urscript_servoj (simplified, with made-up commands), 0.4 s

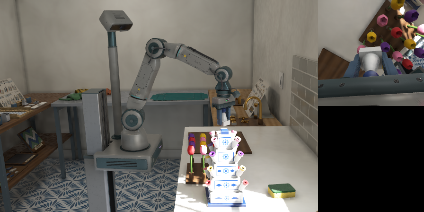R joints -6 17 -19 101 7 63 29, 524 -75 1167, 0 1 -100, -70 -72 -1, 43. Torso joints 609. Base. Camera 520 -1629 1608, -19 96 -23, 98 18 -4
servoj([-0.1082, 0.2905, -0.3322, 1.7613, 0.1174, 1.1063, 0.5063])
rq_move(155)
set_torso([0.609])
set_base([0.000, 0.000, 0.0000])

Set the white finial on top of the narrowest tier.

servoj([0.0246, 0.3448, -0.4287, 1.5840, 0.1534, 1.2455, 0.5855])
rq_move(178)
